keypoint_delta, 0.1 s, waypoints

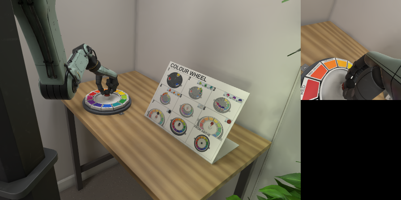R -205 543 1094, 0 100 1, 79 0 62, 23, tips 20 35 148, 31 75 150, 8 78 150, -14 51 67. Base. Camera 615, 2 47 88, 100 -5 0

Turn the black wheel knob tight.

R502500500505501526494501469t501526492i498489496m499486494r500500500 B500500500
